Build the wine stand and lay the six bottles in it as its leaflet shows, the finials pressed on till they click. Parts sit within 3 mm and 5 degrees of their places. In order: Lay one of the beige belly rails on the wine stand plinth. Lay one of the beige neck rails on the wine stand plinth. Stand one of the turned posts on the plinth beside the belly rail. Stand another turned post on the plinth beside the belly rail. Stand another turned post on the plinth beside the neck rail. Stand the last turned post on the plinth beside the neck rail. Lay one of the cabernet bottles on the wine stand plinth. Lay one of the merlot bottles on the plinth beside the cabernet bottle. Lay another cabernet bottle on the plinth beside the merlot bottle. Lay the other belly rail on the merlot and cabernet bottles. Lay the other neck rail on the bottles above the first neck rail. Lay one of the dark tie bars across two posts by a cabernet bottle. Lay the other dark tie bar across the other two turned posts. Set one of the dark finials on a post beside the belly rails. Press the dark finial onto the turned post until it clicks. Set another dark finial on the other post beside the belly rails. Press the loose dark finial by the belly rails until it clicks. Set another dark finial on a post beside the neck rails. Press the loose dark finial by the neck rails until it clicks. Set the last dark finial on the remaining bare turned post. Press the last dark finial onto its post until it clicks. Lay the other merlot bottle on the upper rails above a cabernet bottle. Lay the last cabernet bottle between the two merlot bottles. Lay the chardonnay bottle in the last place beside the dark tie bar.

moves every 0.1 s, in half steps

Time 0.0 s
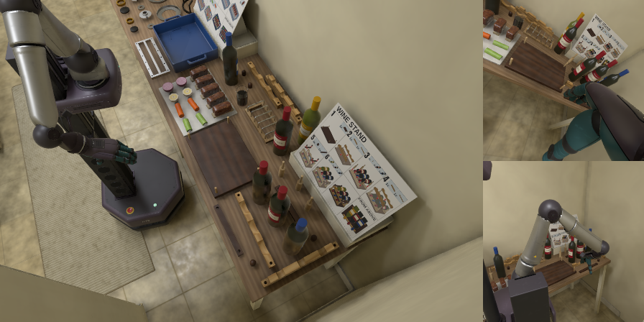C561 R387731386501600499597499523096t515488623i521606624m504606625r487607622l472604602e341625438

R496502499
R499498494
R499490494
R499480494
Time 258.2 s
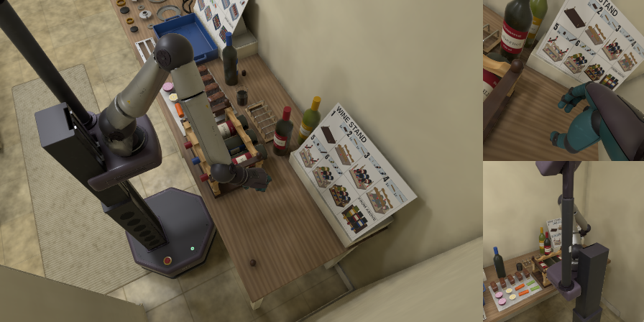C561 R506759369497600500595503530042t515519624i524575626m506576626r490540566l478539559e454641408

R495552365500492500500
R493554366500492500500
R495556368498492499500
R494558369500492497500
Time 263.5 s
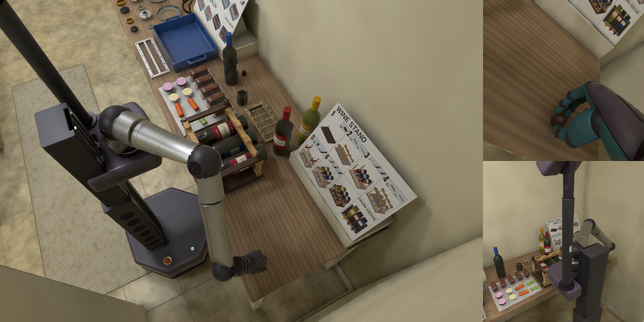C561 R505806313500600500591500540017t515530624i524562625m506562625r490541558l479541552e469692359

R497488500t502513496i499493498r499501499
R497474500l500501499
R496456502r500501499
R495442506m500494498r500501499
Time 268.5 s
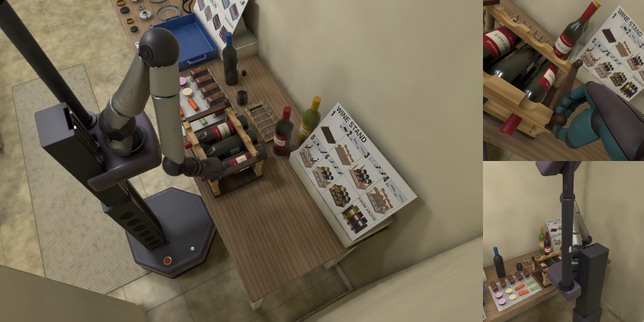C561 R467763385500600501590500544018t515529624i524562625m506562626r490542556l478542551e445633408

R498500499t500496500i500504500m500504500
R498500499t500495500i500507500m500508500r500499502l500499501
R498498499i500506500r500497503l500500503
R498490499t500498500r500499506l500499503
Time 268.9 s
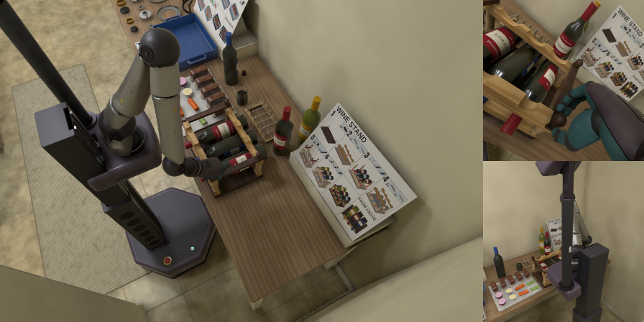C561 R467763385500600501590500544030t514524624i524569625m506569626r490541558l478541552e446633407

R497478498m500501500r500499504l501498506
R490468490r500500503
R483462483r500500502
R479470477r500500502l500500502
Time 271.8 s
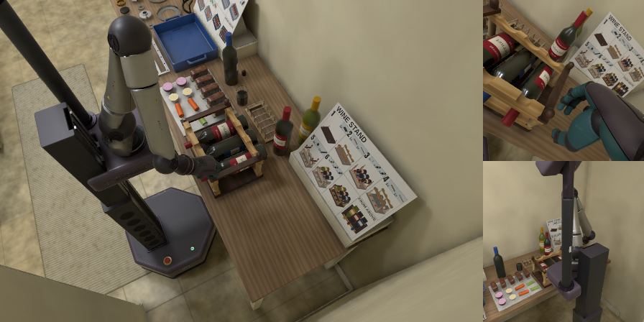C561 R463751381500600500590500545032t514523624i524570625m506570626r490540566l478539559e429624407

hold
hold
R500498500
hold
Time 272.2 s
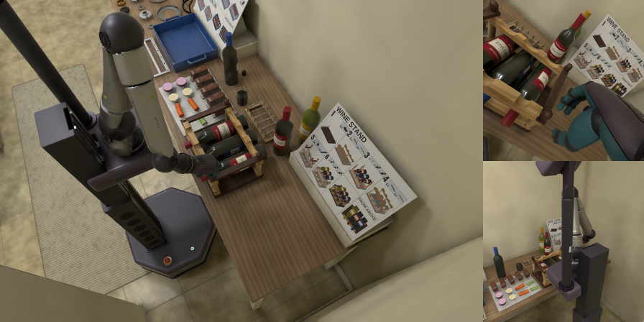C561 R463749381500600500590500545032t514523624i524570625m506570626r490540566l478539559e426622408

hold
B501503500
B502513500
B505527499
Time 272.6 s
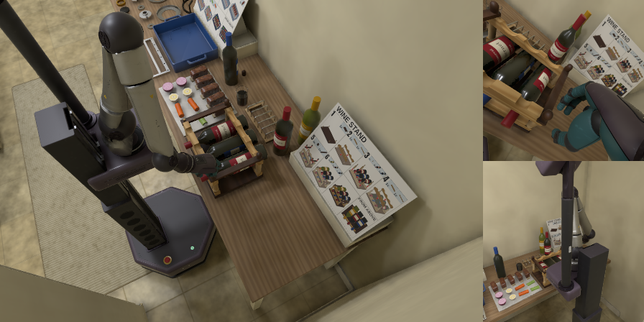C561 R463749382500600500590500545032t514523624i524570625m506570626r490540566l478539559e425622410

B508541499
B510552499
B510558499
B511559499
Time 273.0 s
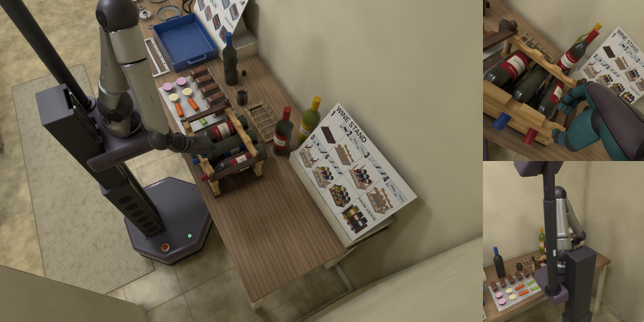C561 R457749403500600500590500544032t514523624i524570625m506570626r490540566l478539559e419622430

B510557499
B509552499
B508543500
B506530500
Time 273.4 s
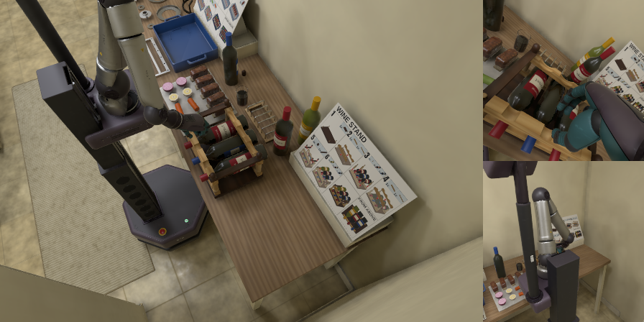C561 R450749426500600500590500544032t514523624i524570625m506570626r490540566l478539559e413622452

B503516500
hold
hold
hold
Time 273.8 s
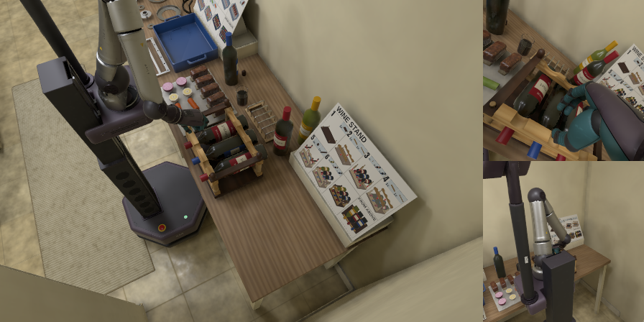C561 R449749429500600500590500544032t514523624i524570625m506570626r490540566l478539559e412622456

hold
hold
hold
hold
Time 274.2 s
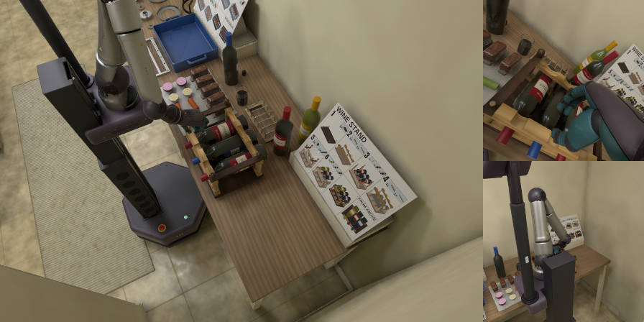C561 R449749429500600500590500544032t514523624i524570625m506570626r490540566l478539559e412622456

hold
E491500
E467500
E435500
E408500
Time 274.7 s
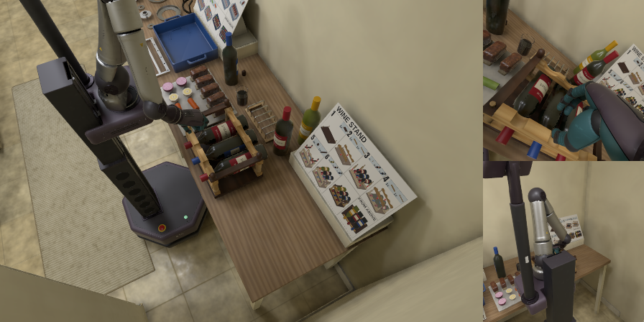C561 R449749429500600500590500544032t514523624i524570625m506570626r490540566l478539559e412622456

E398500
E408500
E437500
hold
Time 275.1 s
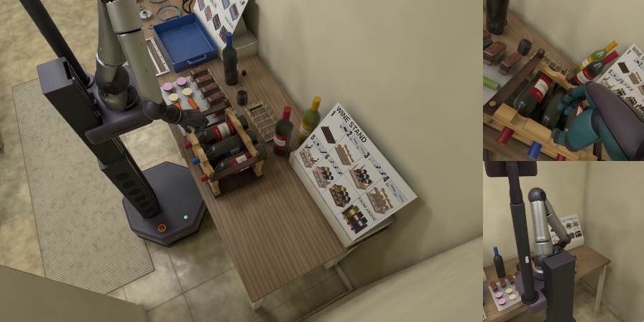C561 R449749429500600500590500544032t514523624i524570625m506570626r490540566l478539559e412622456

hold
hold
hold
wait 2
R504484504500498502500t501496500i500504500m500504500
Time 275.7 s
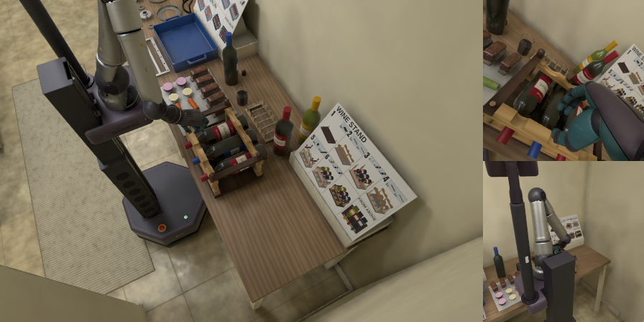C561 R449749429500600500590500544032t514523624i524570625m506570626r490540566l478539559e412622456

R509470513502496502500t501495500i500505500m500505500
R520462525504492504500
R532464536505488508500t500498500
R550468556509480515500
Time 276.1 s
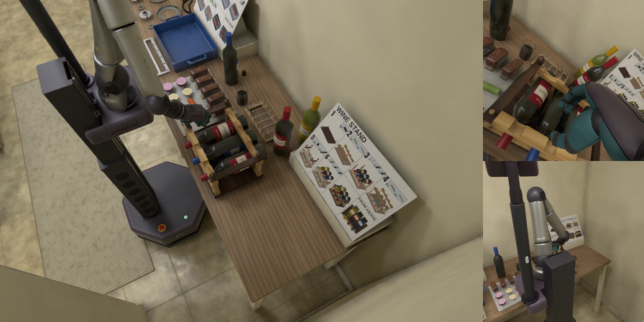C561 R452744432497600501588502547041t515519624i524575625m506575626r490540566l478539559e405620457

R565470575511474517500
R574472593511468517500
R575474605509464515500
R572472615507462511500
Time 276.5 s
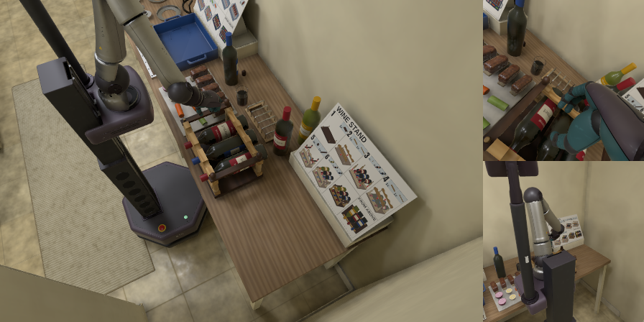C561 R463740446487599506578507562042t515518624i524575625m506575626r490540566l478539559e407621462

R566472621506460506500
R559470624506458502500
R555470626504456498500
R551468628502456494500
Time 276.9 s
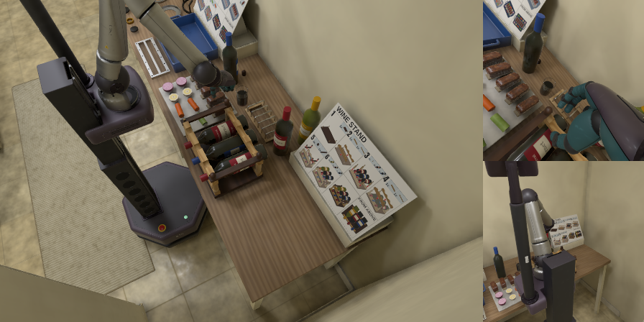C561 R474735467483598505561507579042t515518624i524575625m506575626r490540566l478539559e410623468

R549468630503456492500
R545468629503456490500
R543468629501456490500
R541468631501456490500
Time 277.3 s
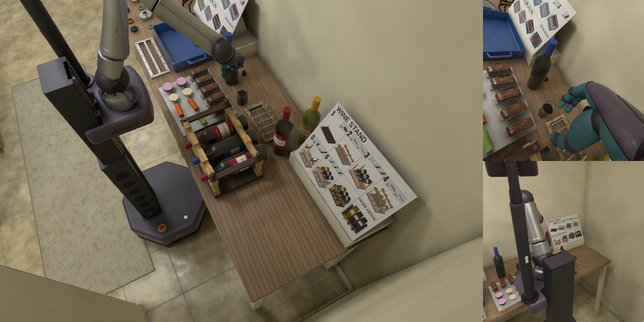C561 R482730488487599501540504592042t515518624i524575625m506575626r490540566l478539559e412625474

R541470631501454488500
R539474631503454488500
R537480629503452488500
R533484627503452490500
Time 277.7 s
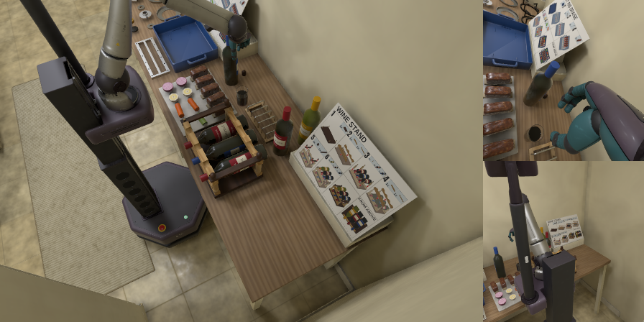C561 R489726510493600499514502599042t515518624i524575625m506575626r490540566l478539559e417630481

R531490624503452490500
R528498622503454492500
R524506618502454494500
R518518614502452494500
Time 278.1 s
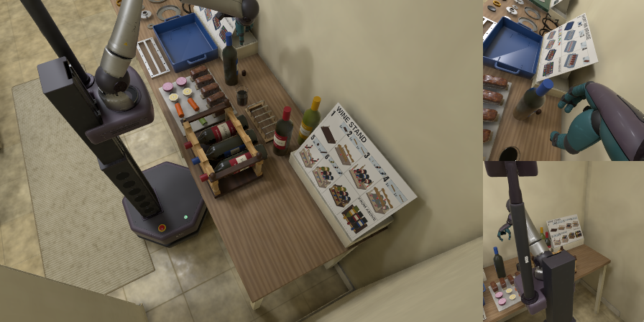C561 R495725531498600498487502599042t515518624i524575625m506575626r490540566l478539559e424638489

R512532609502452496500
R505556601504454498500
R502580590504456498500
R501604572504464500500
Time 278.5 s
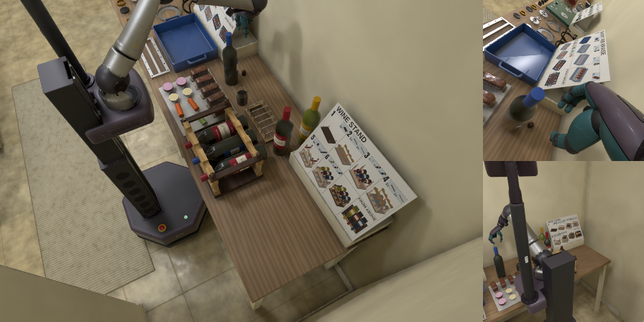C561 R496733549500600499461501592042t515518624i524575625m506575626r490540566l478539559e433651497

R500618558502472500500
R499630542502478500500
R498634530502484498500
R499638520502488498500e539594519
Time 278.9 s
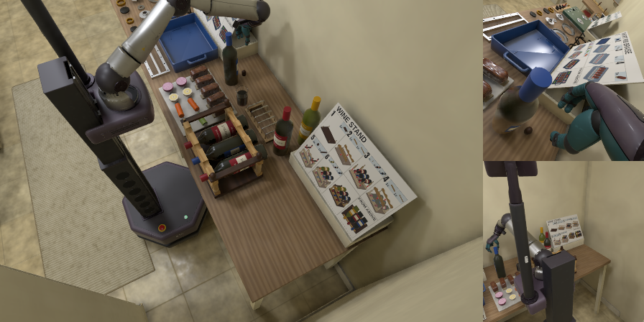C561 R497754557500600499448500585042t515518624i524575625m506575626r490540566l478539559e440667503

R499638514502492500500e535594510
R499638508
R500632506502496500500
R498612502
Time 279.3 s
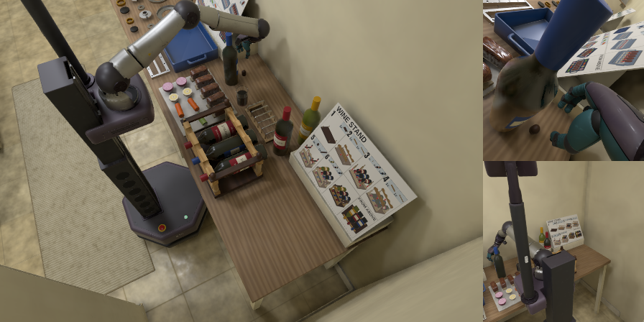C561 R497777560499600500444500583042t515518624i524575625m506575626r490540566l478539559e446682505

R498584500
R498548498
hold
hold
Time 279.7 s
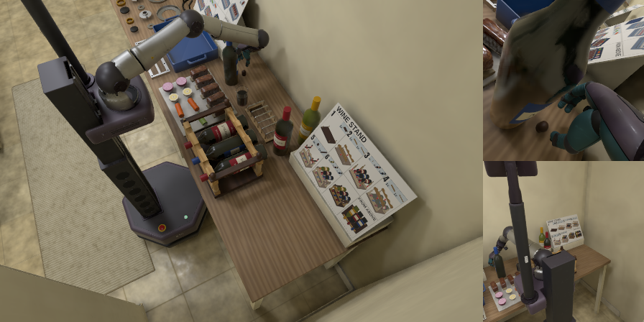C561 R497788560500600500444500583042t515518624i524575625m506575626r490540566l478539559e448691506

hold
R498500496
hold
R498510496
R500530496498500498500
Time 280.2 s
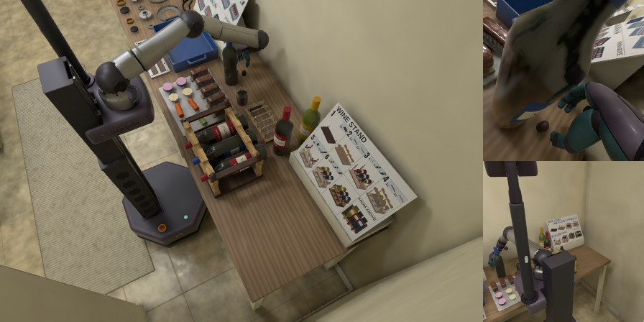C561 R497789560500600500444500583042t515518624i524575625m506575626r490540566l478539559e448691506

R500556496
R498578496
R498582498
R498570496
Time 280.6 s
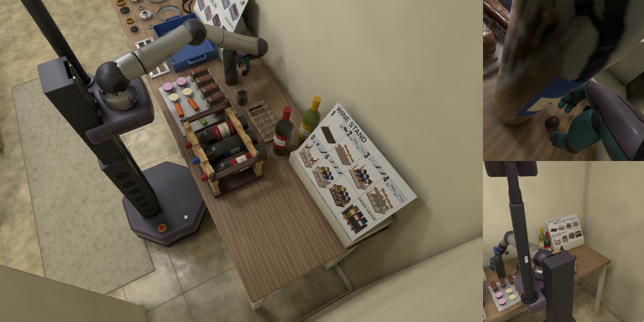C561 R497801560500600499444501583042t515518624i524575625m506575626r490540566l478539559e449700506

R500548498
hold
hold
R498500496
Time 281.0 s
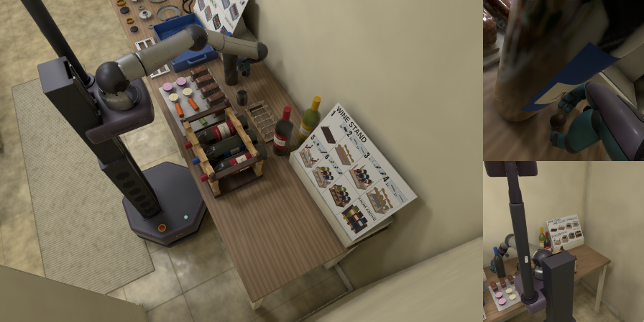C561 R497806560501600499444501583042t515518624i524575625m506575626r490540566l478539559e449706506

hold
hold
Rt500505500i500495500m500494500
hold
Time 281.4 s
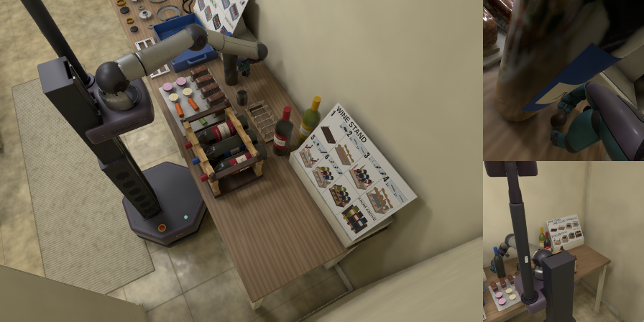C561 R497806560501600499444501583036t515521624i524572625m506572626r490540566l478539559e449706506

Rt500505500i500495500m500494500
Rt500504500i500495500m500494500
Rt500503500i500495500m500494500
Rt500504500i500495500m500494499
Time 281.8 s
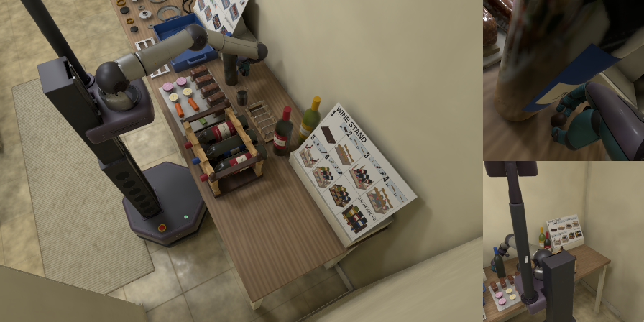C561 R497806560501600499444501583024t515526624i524566625m506564626r490540566l478539559e449706506

Rt500504500i500495500m500494499
Rt500504500i500495500m500495500
Rt500501500i500495500m500496500
Rt500503499i499499499m500500499
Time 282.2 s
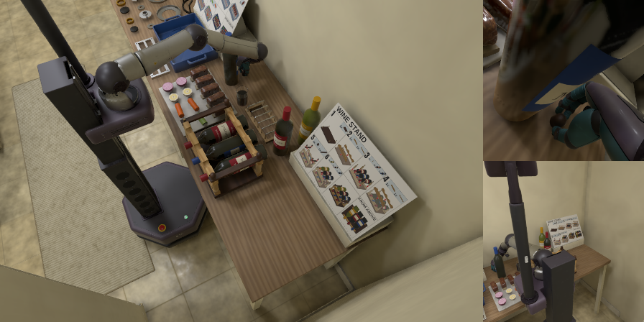C561 R497806560501600499444501583019t515527625i524561626m506560626r490540566l478539559e449706506

Rt500509498i499497499m500498498r500500498l500500499
Rt501515496i499496498m500496497r500500497l501500497
Rt501514496i499494498m500494498r500500497
Ri499492498m500493498r500500497l501501497
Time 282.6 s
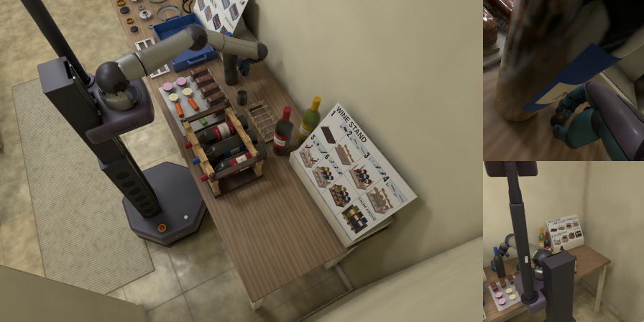C561 R497806560501600499444501583016t515530624i524562625m506560625r490540563l479540557e449706506

Rr500500497
Rm500493497r500500497l500500498
Rt501513497r500500497l500500498
hold
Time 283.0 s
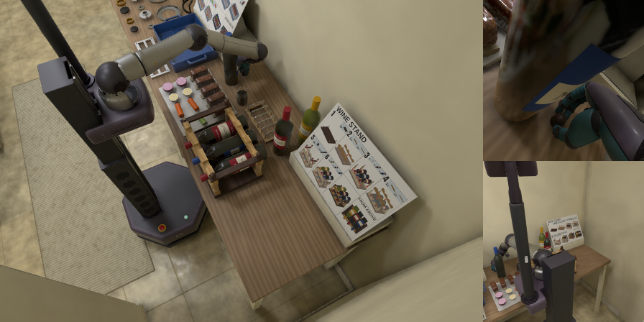C561 R497806560501600499444501583016t515529624i524561625m506560625r490540559l479540554e449706506

Rr500501497l500501498
hold
hold
R498498496r499501499l500501499
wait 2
Rr500502499l500500499
hold
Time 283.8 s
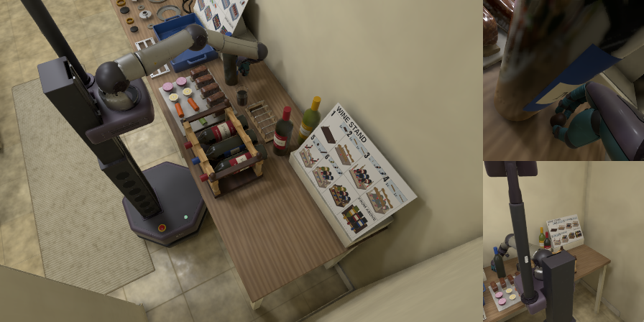C561 R497806560501600499444501583016t515529624i524561625m506560625r490543556l478542551e449706506

hold
R498480496
R498460496
R498438498
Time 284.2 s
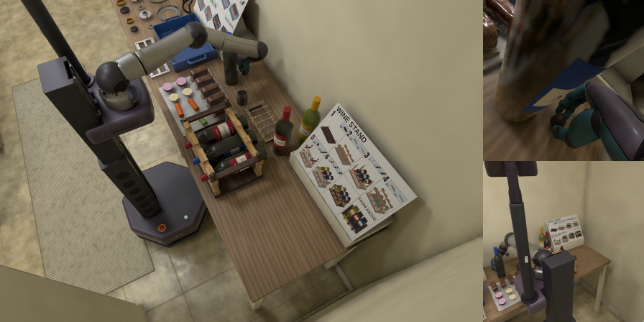C561 R497802559501600499444501583016t515529624i524561625m506560625r490543556l478542551e449703506

R498422496e496436500
R500400494e496422496
R505378488500498500500t502514496
R509364481498494500500
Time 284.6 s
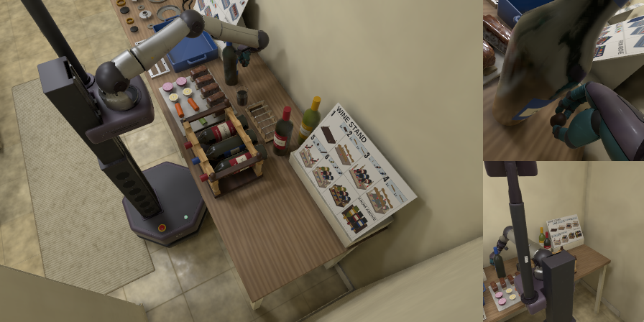C561 R497786559501600500443501582016t516529624i524561625m506560625r490543556l478542551e448690506

R514360471498492500500
R521364457496488500500
R532370442496484500500
R543386425494478500500
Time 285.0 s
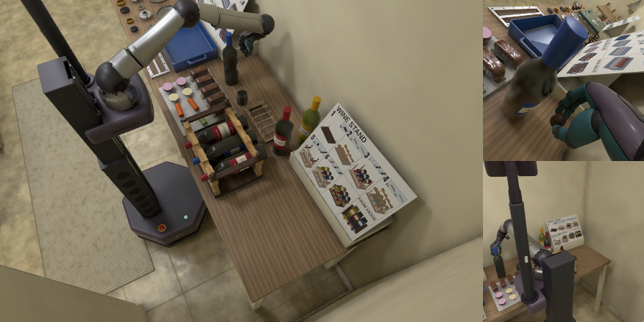C561 R501764552502600498437503578016t516529624i524561626m506560625r490543556l478542551e446677503

R550402409492474499500
R544418391492470499500
R526434380492468497500
R495448371494466498500e497444464
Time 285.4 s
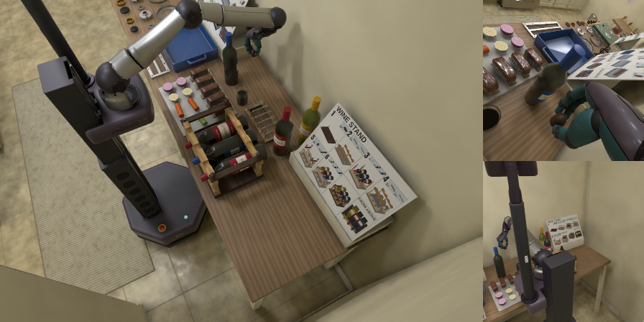C561 R508751534504600494425506566016t516529624i524561626m506560625r490543556l478542551e449674496

R465460369496466500500
R437472373498466502500
R418482380500468502500
R404490389502470502500
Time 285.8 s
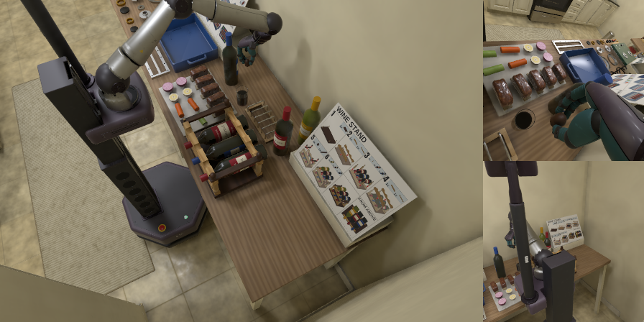C561 R499746514505600495414507551016t516529624i524561626m506560625r490543556l478542551e444660492

R395494394502474502500
R389498398502474502500
R385500402502476502500
R385500402502476502500e444430468
